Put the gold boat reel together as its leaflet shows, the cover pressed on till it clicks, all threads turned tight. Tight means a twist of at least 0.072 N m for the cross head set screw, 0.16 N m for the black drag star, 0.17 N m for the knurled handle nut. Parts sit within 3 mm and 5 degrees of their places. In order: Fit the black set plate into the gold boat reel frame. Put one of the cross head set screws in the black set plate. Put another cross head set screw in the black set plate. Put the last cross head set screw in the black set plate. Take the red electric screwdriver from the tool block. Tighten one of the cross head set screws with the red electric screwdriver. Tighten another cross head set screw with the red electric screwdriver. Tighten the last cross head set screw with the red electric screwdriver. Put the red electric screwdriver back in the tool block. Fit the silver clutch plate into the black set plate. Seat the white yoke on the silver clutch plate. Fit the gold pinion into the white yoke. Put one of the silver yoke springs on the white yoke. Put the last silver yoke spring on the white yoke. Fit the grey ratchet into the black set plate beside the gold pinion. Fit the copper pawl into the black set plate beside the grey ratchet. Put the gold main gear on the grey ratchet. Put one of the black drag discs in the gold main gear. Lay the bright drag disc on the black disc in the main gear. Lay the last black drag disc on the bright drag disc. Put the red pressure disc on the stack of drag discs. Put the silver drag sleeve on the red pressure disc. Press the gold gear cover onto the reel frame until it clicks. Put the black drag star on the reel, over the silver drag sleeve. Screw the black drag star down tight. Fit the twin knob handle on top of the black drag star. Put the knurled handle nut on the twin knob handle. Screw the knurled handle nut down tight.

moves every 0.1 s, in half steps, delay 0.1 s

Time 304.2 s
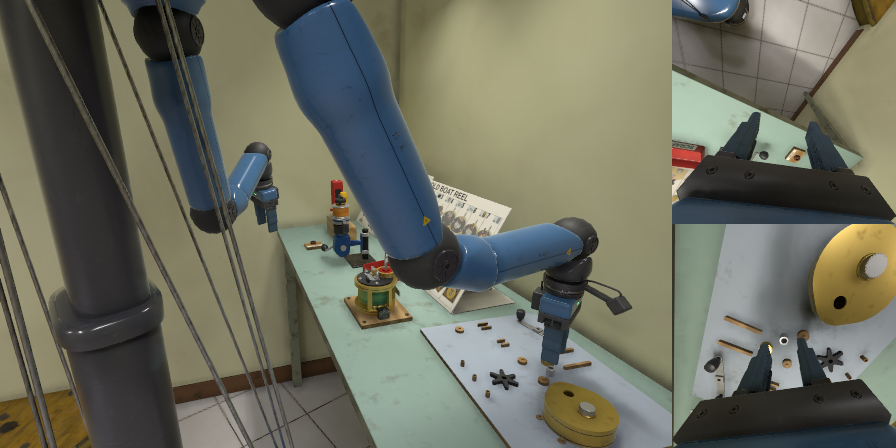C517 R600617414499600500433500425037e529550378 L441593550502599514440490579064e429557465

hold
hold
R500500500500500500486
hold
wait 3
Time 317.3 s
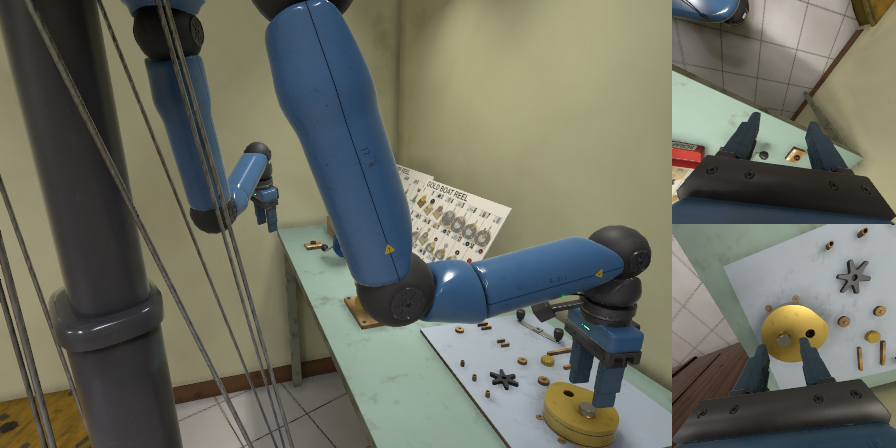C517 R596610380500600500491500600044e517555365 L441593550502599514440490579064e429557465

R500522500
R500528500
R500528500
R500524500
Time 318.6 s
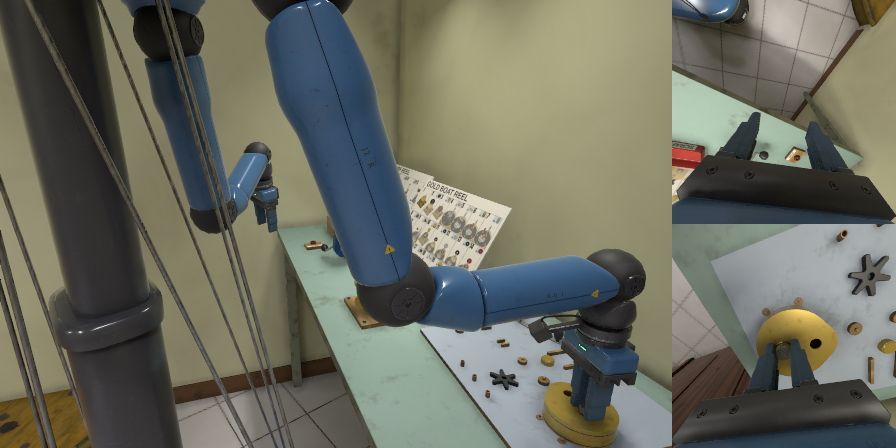C517 R596619380500600500490500600020e517555365 L441593550502599514440490579064e429557465

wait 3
R499478502
R496458507500502500500
R485458526500508500500
R474464545500516500500
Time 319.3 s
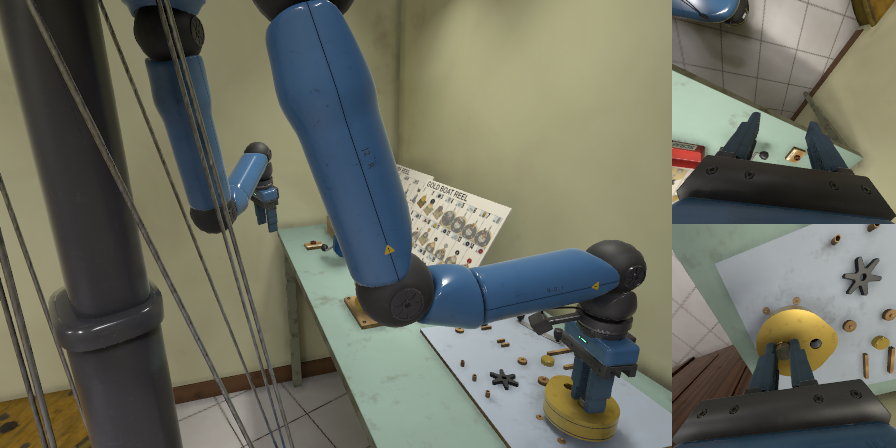C517 R596615381500600500491500600020e517556365 L442593550502599514440490579064e429557465

R465468563500522500500
R459470578502526501500
R458470587502530501500
R461468591502530501500
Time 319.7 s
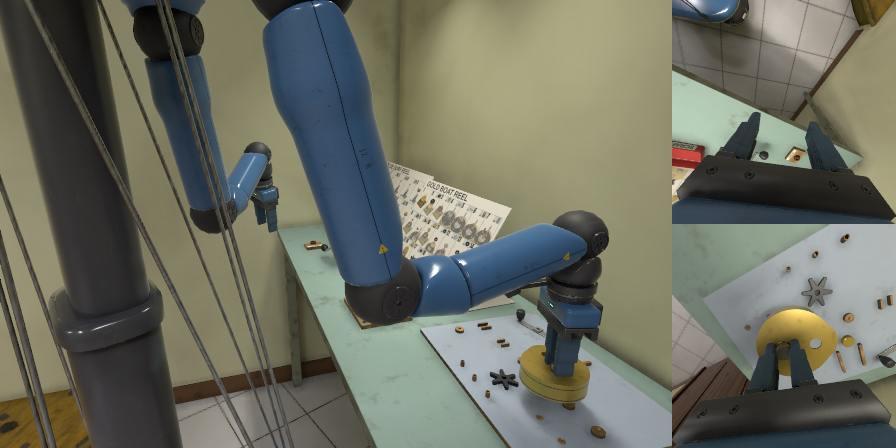C517 R588607395501600500507500600020e513556368 L441593550502599514440490579064e429557465

R463468594502530501500
R463468594502530501500
R465468595500530500500
R465468595500530500500
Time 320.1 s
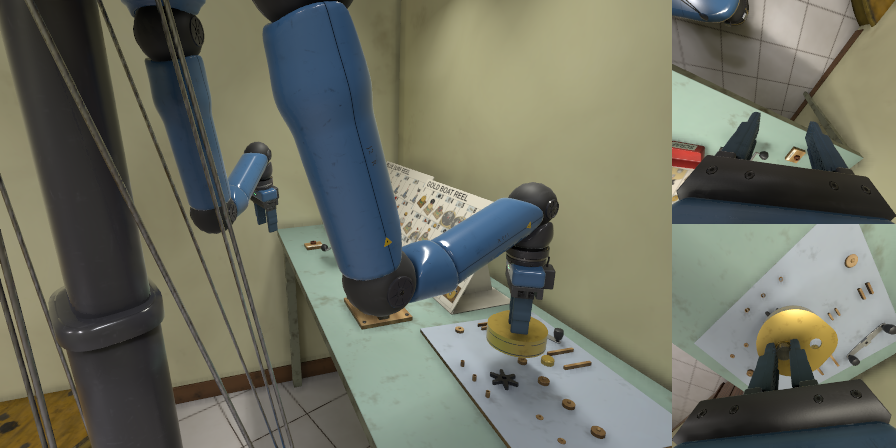C517 R580601415500600500530500595020e513556373 L441593550502599514440490579064e429557465

R462468596502530501500
R461468593502530501500
R460466592502530501500
R456466590502532501500
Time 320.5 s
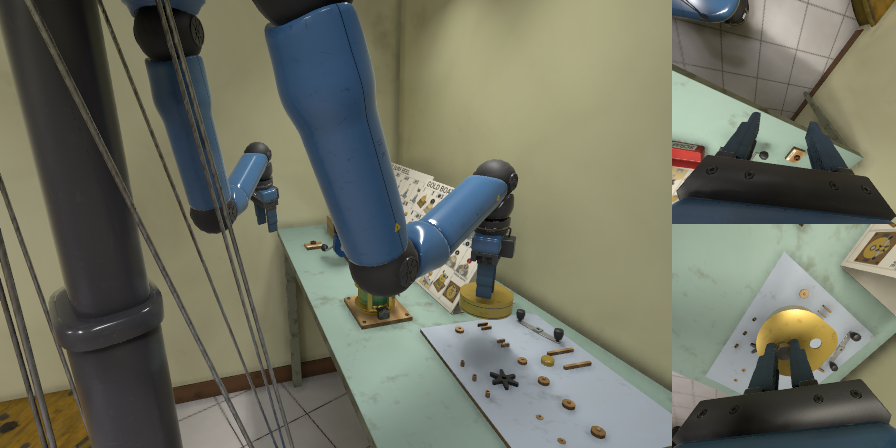C517 R571594437500600499551500586020e516553382 L441593550502599514440490579064e429557465

R449468586502532501500
R444466583503530499500
R437466579504530498500
R430466572505532499500
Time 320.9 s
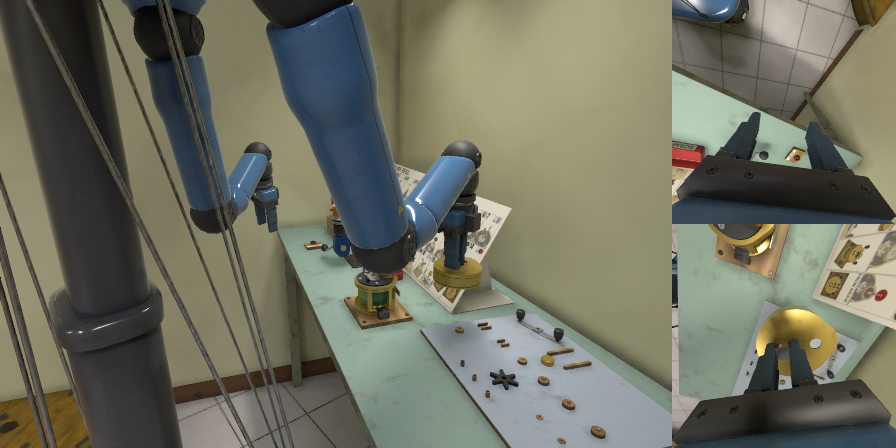C517 R560587456500600500571500571020e516550393 L441593550502599514440490579064e429557465

R422468566508532498500
R417472558510530499500
R412480551506528501500
R410486542502528504500
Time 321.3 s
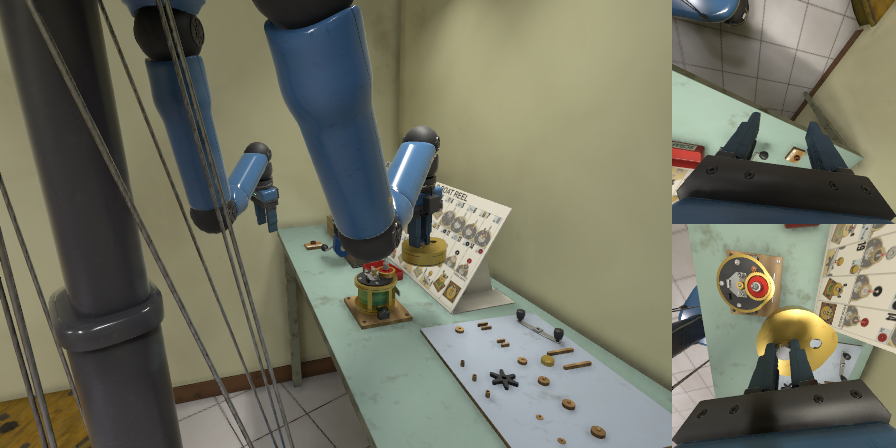C517 R543580471503600505585495552020e511548400 L441593550502599514440490579064e429557465

R417490535501524503500
R426494528501520503500
R438500522501518503500
R451508516501514503500
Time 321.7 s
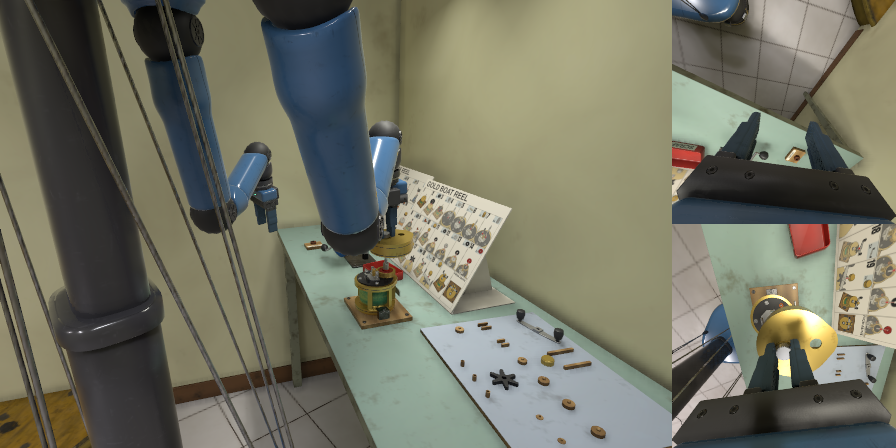C517 R525578480502600505594496535020e504547404 L441593550502599514440490579064e429557465

R470526508496508502500
R488540500495502501500
R497536498495500501500
R499526497495500501500
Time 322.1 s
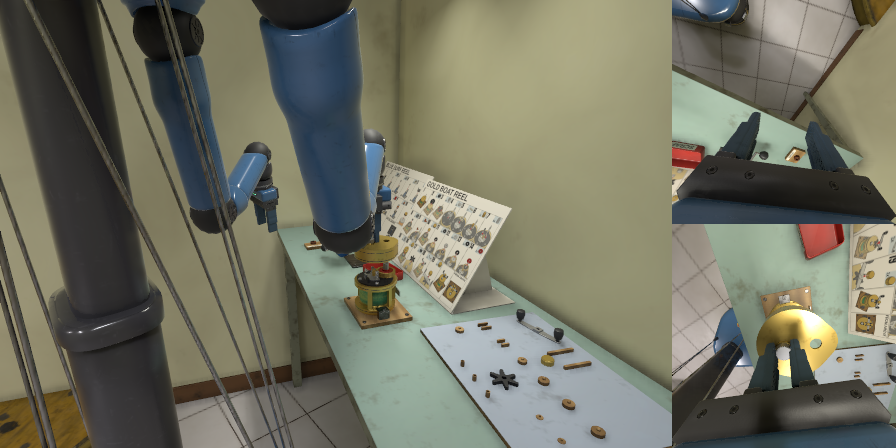C517 R517584482501600503596499528020e502547405 L441593550502599514440490579064e429557465

R501512498
hold
hold
hold
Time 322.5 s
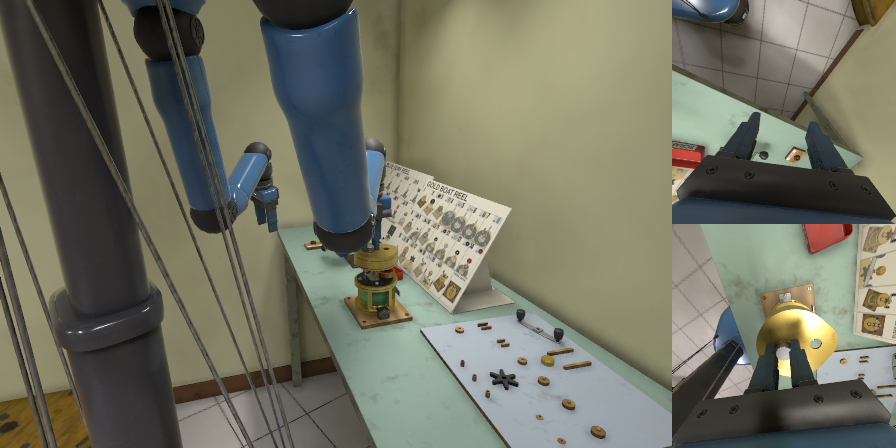C517 R517587482500600500596500528020e502547405 L441593550502599514440490579064e429557465

hold
R500500500
R499504502
R499506502
R500506500
R498508499
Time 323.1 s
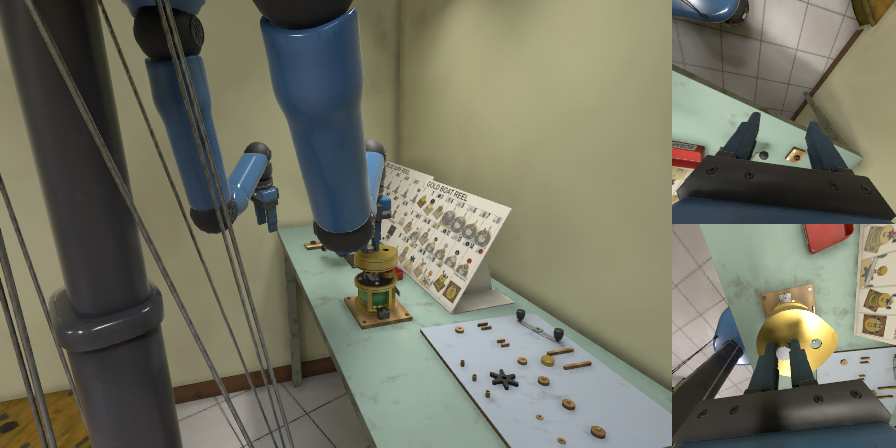C517 R517589482500600500596500528020e502547405 L441593550502599514440490579064e429557465

R498508499
R500508500
R500510500
R501510498
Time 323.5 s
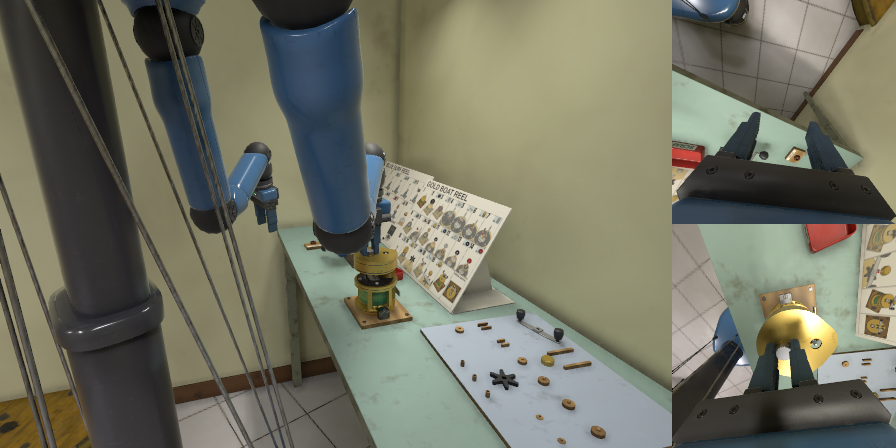C517 R517590482500600500596500528020e502547405 L441593550502599514440490579064e429557465

R501508498
R500508500
R498508499
R498508499
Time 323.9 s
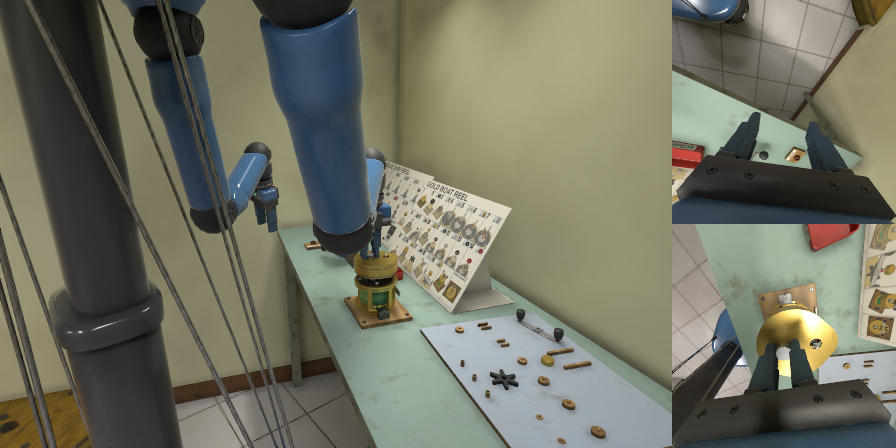C517 R517593482500600500596500528020e502547404 L441593550502599514440490579064e429557465

R500508500
R500510500
R500508500
R501508498
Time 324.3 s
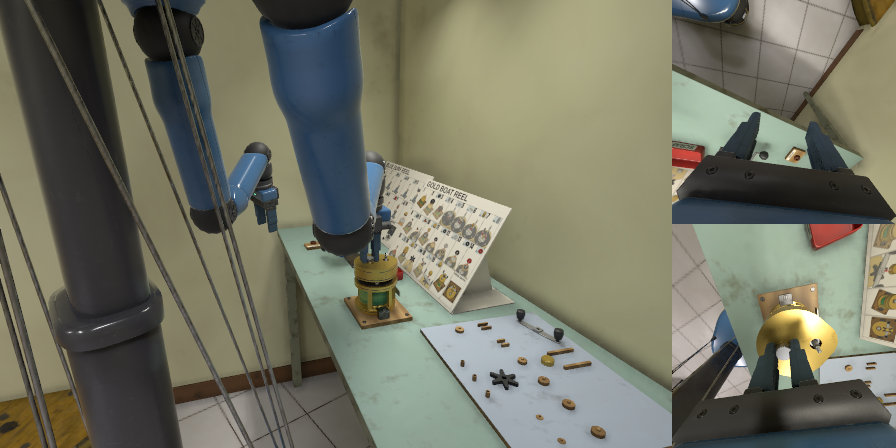C517 R517595482500600500596500528020e502547404 L441593550502599514440490579064e429557465

R501508498
R498510499
R498514499
R500498500500500500500
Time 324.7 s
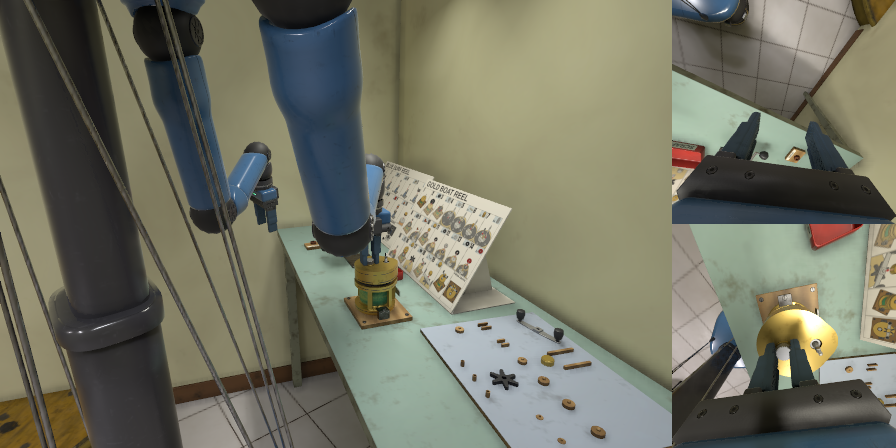C517 R517597482501600501596499528020e501547404 L441593550502599515440490579064e429556465

R500496500499500502500
R502498501
hold
hold
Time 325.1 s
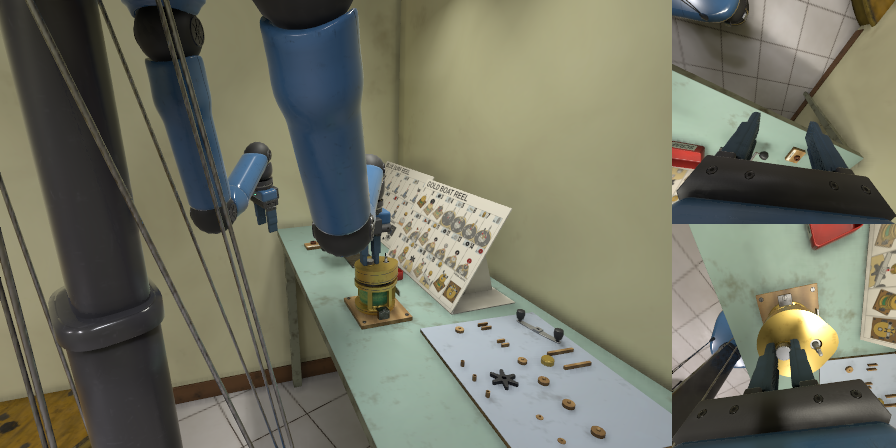C517 R517597482501600500596499528020e501547404 L441593550502599514440490579064e429557465

hold
hold
R500500500499500502500
R500502500
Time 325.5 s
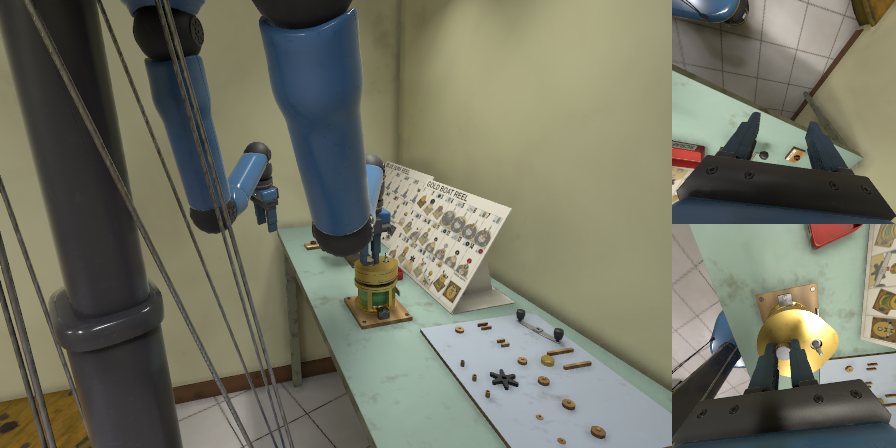C517 R517596482501600500596499528020e501547404 L441593550502599514440490579064e429557465

hold
R498498499
R497498498
hold
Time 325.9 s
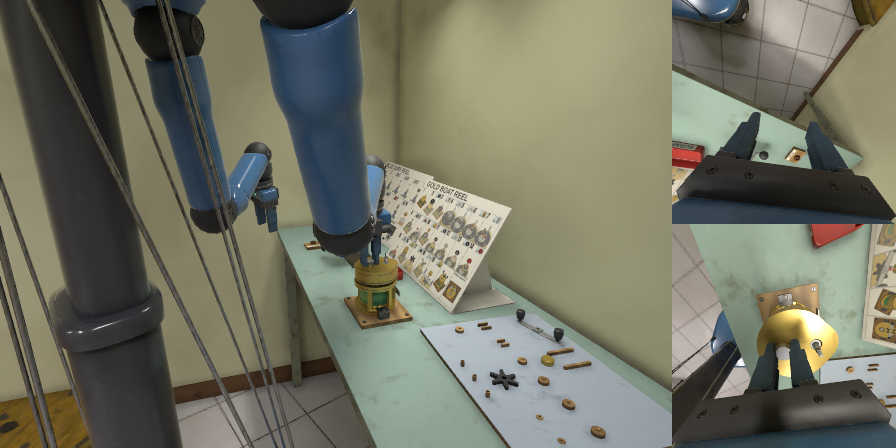C517 R517597482500600500596500528020e502547404 L441593550502599514440490579064e429557465

hold
R501498498
hold
R503498499
hold
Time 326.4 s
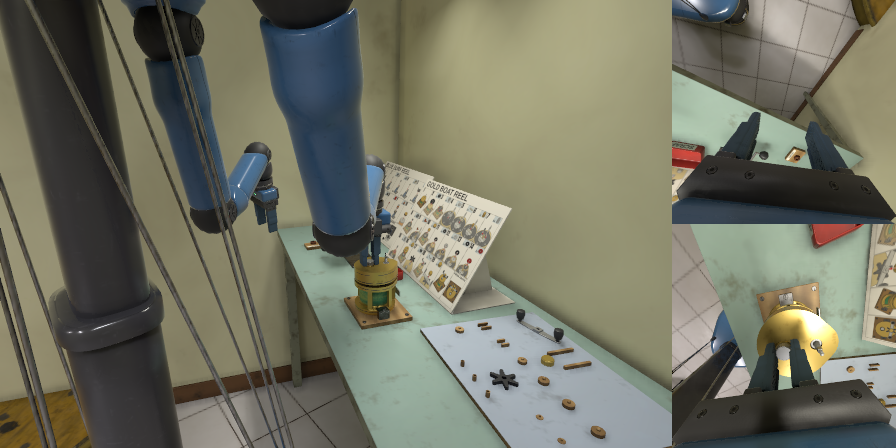C517 R517597482500600500596500528020e502548404 L441593550502599514440490579064e429557465

R501498503
hold
R497498501
hold
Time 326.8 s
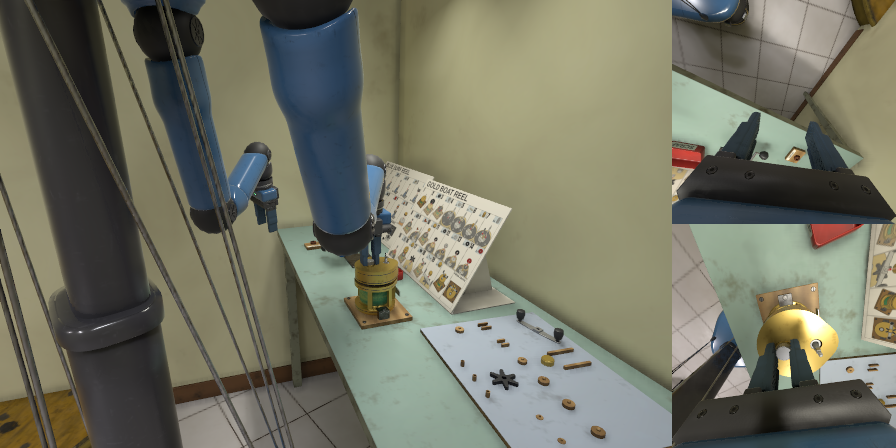C517 R517597482500600500596500528020e502547404 L441593550502599514440490579064e429557465

R497498498
hold
R499500497
R502500497
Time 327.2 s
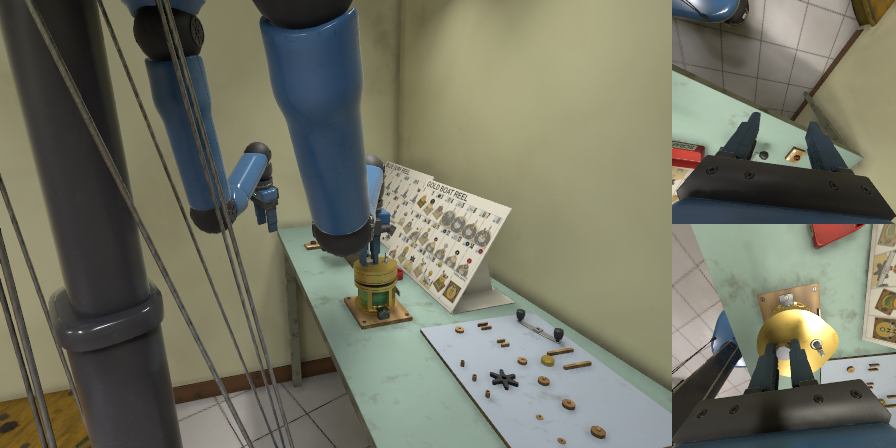C517 R517597482500600500596500528020e502547404 L441593550502599514440490579064e429557465

hold
R503500499
R501504503
R499504502
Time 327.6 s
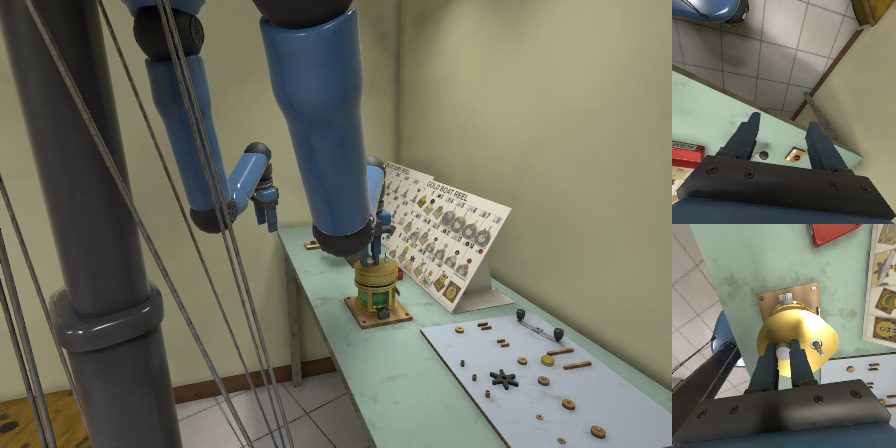C517 R517597481500600500596500528020e502548404 L441593550502599514440490579064e429557465

R500504500
R500502500
hold
hold
R500504500
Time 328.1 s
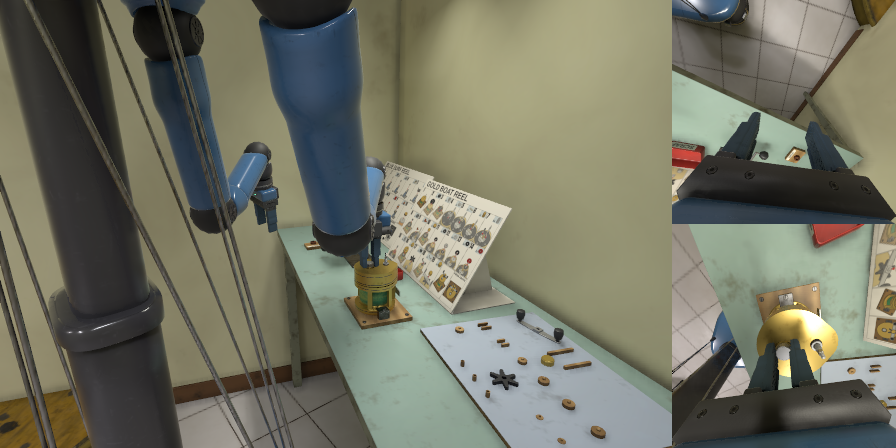C517 R517598482500600500596500528020e502547404 L441593550502599514440490579064e429557465

R500508500
R500512500
R500516500
R500518500
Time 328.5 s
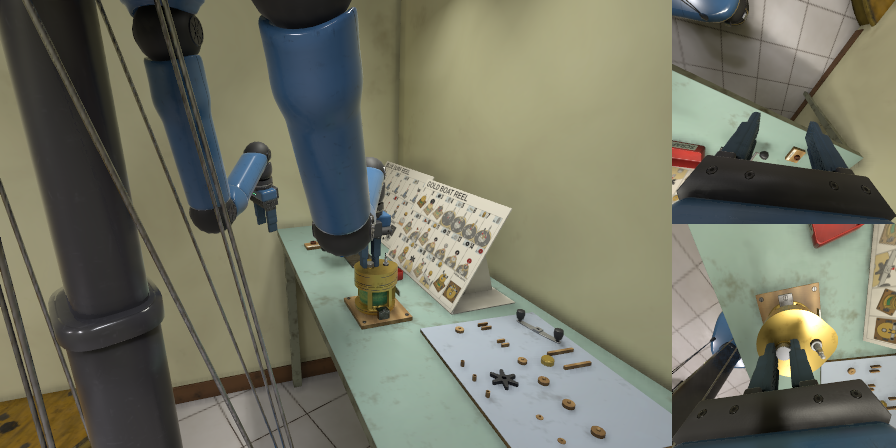C517 R517598482500600500596500528020e502547404 L441592549502599515440490579064e429556465

R500520500
hold
R500520500
hold
hold
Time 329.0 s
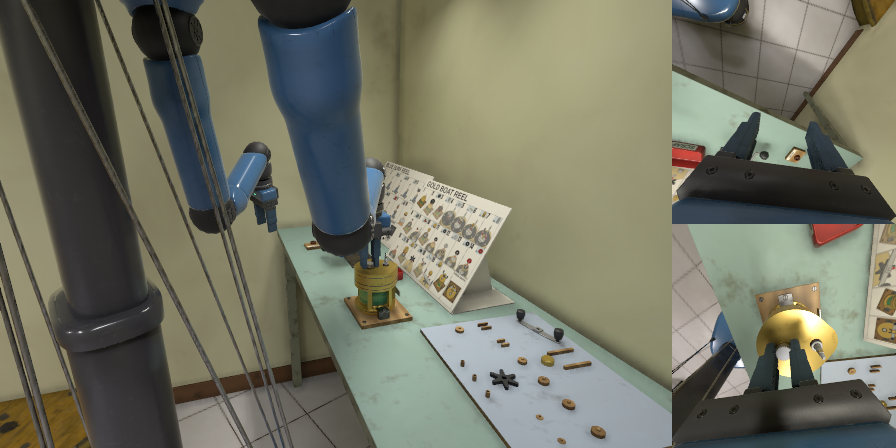C517 R517599482500600500596500528020e502547404 L441592549502599515440490579064e429557465

R500512500
R500506500
R500500500
R500494500
hold
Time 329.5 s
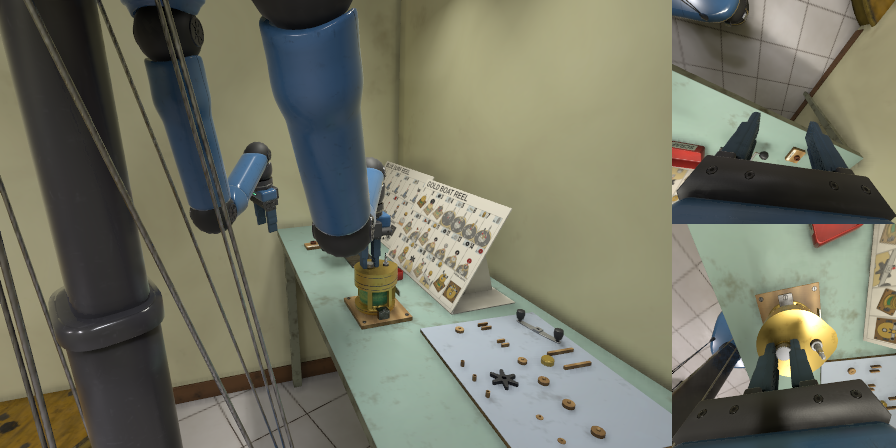C517 R517599482500600500596500528020e502548404 L441593550502599514440490579064e429557465

hold
R498498499
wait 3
R499498497500500500510
R499498497500500500506
